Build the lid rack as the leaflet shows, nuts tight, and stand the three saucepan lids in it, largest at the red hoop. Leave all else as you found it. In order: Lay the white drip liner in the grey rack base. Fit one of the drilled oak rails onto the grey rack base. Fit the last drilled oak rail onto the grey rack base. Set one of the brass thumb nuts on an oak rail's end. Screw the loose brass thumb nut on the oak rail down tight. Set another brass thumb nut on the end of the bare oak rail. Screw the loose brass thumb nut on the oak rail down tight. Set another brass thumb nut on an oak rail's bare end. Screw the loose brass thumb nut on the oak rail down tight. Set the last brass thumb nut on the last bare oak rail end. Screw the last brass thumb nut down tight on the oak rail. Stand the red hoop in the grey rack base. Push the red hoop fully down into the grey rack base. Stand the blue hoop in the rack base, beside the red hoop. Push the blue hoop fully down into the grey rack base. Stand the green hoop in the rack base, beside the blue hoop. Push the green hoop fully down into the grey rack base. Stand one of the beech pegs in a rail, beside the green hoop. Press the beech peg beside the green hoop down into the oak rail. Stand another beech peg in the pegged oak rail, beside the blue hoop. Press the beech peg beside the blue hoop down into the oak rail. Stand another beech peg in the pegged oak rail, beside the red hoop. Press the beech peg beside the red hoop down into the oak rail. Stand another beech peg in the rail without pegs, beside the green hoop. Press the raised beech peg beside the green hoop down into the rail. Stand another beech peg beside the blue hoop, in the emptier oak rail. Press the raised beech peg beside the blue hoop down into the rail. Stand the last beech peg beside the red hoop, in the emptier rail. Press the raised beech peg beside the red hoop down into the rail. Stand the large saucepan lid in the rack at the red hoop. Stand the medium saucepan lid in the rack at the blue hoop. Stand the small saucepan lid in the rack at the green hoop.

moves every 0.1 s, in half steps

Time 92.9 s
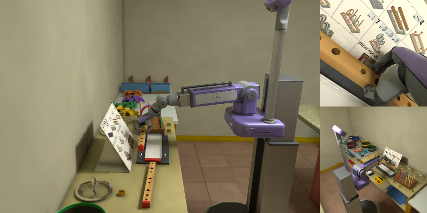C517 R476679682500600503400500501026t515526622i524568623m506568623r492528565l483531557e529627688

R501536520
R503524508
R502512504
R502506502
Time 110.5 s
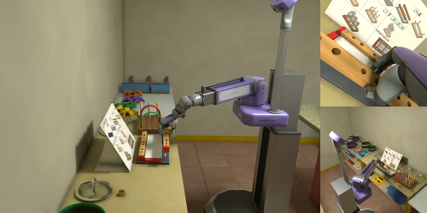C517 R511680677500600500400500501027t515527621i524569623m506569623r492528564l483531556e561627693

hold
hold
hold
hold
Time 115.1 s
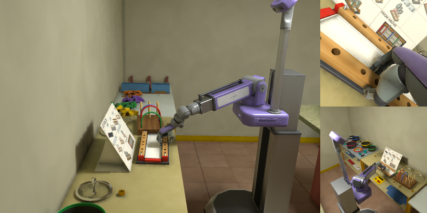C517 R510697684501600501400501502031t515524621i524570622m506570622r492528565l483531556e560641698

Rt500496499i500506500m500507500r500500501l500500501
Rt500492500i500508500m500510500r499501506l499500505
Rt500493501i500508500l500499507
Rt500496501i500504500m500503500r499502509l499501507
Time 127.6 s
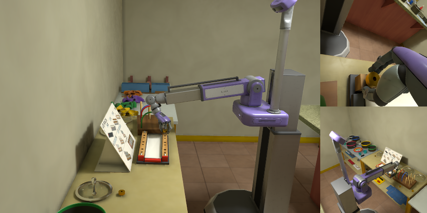C517 R512693727500600500584500446035t516522622i524570623m507575623r492529566l483531558e511639740

Ri500502500l500501509
Rr500500503l500501505
Rm500499500r500501503l500500506
Rr500501503l500500505
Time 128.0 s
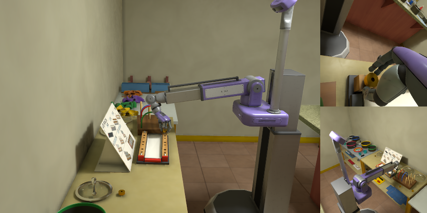C517 R512692727500600500584500446035t515522622i524572623m506573623r492530572l482531564e511638740

Rt500502500i500498500m500498500r499501506l500501506
Rt500505500i500495500m500495500
Rt500505500m500495500
Rt500505500i500495500m500495500
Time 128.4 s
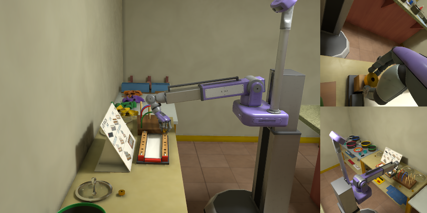C517 R512692727500600500584500446028t515525622i524568623m506569623r491531578l482532570e511638740

Rt500501500m500499500
Rt500505498m500498499r500500498l501500499
Rt501509497i499497499m500497498r501499496l502499497
Rl502499496
Rt501510498i500496499m500495499r500499496l502499496
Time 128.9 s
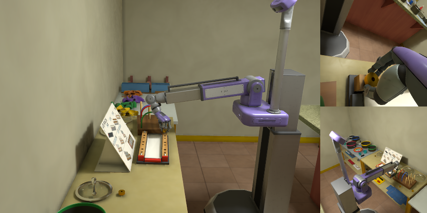C517 R511692727500600500584500446024t515527622i523566623m506567622r492530575l483531567e511638740

Rr500499496l502499496
Rt500509498r500499496l501499496
Rr500499496l501499496
R502498500500524500500t500510497r500499496
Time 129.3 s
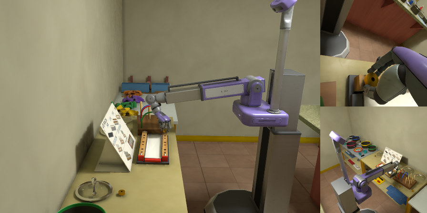C517 R511692727500600500583500445024t515527622i524565623m506566623r492529571l484529562e511638740

R502498500500568500500r500499496l501500498
R502498500500602500500t501511497r500499496l500501498
R502498502500618500500r500499496
R502498502500620502500t501512497i499496499m500494498r500499496l500501499
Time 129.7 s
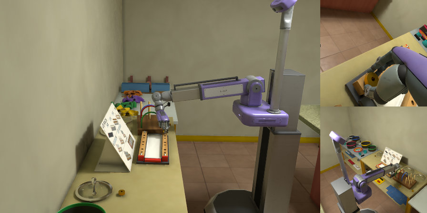C517 R511692727501600501540501408023t515527622i524565623m506567623r492528568l484530559e521638750

R502498500498622502500r500500496l500501499
R500498500498620502500l500501499
R500498502500620502500t502512496l500501499
R500498502502620502500
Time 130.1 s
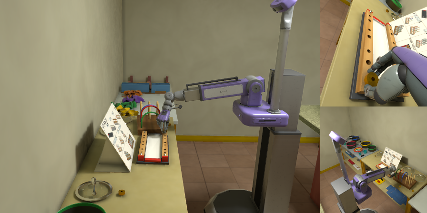C517 R511692727501600500450501413023t515528622i524565623m507567623r492528565l483531557e543637753

R502498502502622502500r500501498
R500498502500618502500
R500498502500610504500t501511497i499494499m499492497
R502498502502602502500
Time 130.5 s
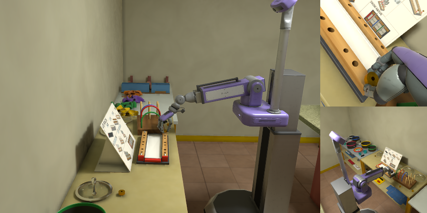C517 R511692727501600499404501474023t516528622i524566623m507567623r492529564l483531557e560636742

R502498502502600502500
R500498502504600502500
R500498504504606502500
R500498504502612500500
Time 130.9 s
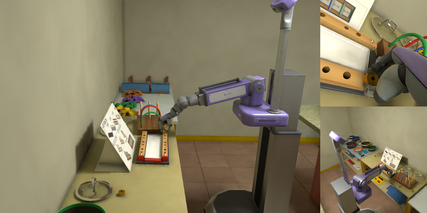C517 R511692727500600499409501542023t516528622i524566623m506567623r492529564l483531557e562636727

R500498504502618500500
R500498504502622500500
R502498504502622500500
R502498504502622498500
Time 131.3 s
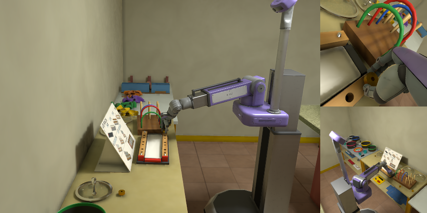C517 R511692727499600499469500595023t517527622i524565623m506566623r492529564l483531557e550637712

R502498504500622498500
R502498504500620498500
R504498504500620498500t499512496i499496499m500494498
R504498502500620498500
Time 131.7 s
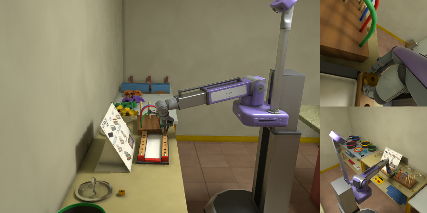C517 R511692727499600500549500587023t516527622i524564623m506566622r492529564l483531557e528638708

R504498502500588498500
R504498502500544498500
hold
hold
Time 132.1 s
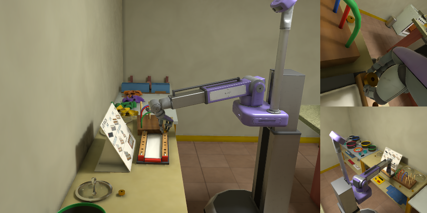C517 R511692727500600501573500569023t515527622i524565623m507566623r492529564l483531557e518638711

R502498502498494500500t500511497m500495498
R502498502498484500500t500505499i500498500m500498499
R502498500498450500500t500499500i500501500m500501500r500500501
R502498500500414500500r500500501
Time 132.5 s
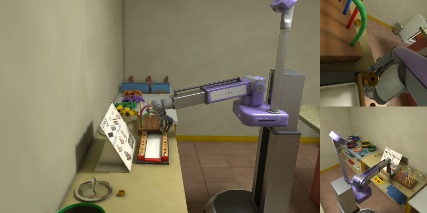C517 R511692727500600500557500582026t516526622i524566623m507567623r493529565l483531557e521638710

R502498498500390500500t499499500i500501500m500501500r500500499
R502498500500384500500t499499500m500501500r500500499
R502498500500384502500t499498500i500501500m500502500
R502498502500384502500t500495500i500504500m500506500r500500502l500500502
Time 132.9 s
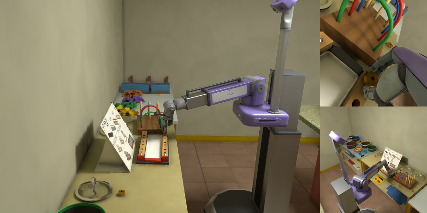C517 R511692727501600500484500599029t515524622i524568623m507569623r493529565l483531557e540637708

R504498500500382502500t500496500i499506500m500506500r499499505l500500507
R504496502500384502500m500504500r499501509l500500506
R504496502498384502500l500501508
R502498504498384502500r500501505l499501505
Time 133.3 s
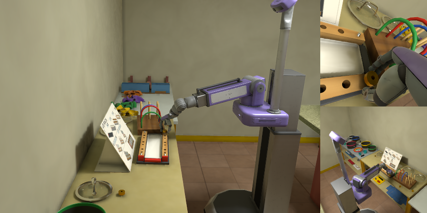C517 R512692726502600500419502559038t515521622i524574623m507574623r492530573l483532565e558637718

R502498504498388502500r500501503l499501504
R502496504498392504500r500501503
R500494504498396504500r499501503l500500504
R500496504498396504500
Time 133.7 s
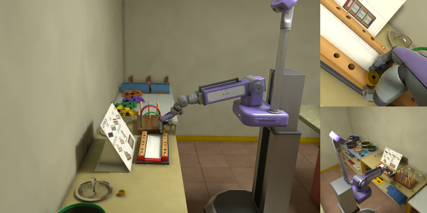C517 R512692727502600500401502490038t515521622i523574623m507574623r491531577l482532569e563636734

R498496504498394504500r500501501
R498496504498390502500
R498496504498386502500
R498496504498384502500
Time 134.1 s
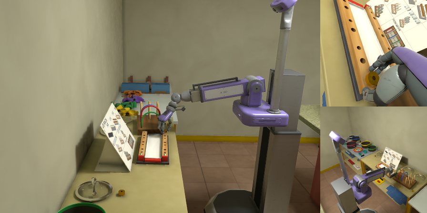C517 R512692727501600501434501425038t515521622i523574623m507574623r492531578l482532570e554637748

R498496504498384502500
R498498504498386502500
R498498502498386500500
R498498502498384500500
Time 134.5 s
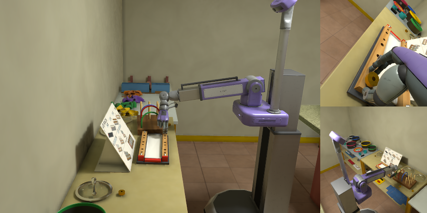C517 R512692727500600501496501400038t515521622i523574623m507574623r492532578l482532570e534637754

R498498502500386500500
R498498502500386500500
R498498500500386498500
R498498500500386498500
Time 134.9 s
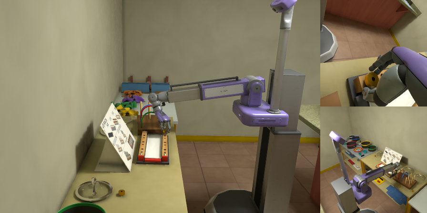C517 R511692727500600500574500432038t515521622i523574623m507574623r492532578l482532570e515638746

R500498500500412500500
R500498500500454500500
hold
hold
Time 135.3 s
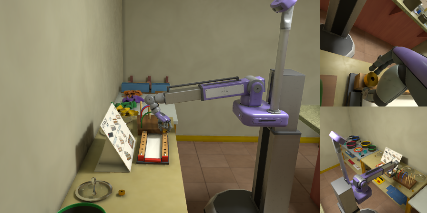C517 R511692727500600500590500457038t515521622i523574623m507574623r492532578l482532570e509638738

hold
Rt500502500i500498500m500498500
R504498502t500506500i500495500m500495500
Rt500509500i500495500m500491500
Rt499505500i500494500m500495500
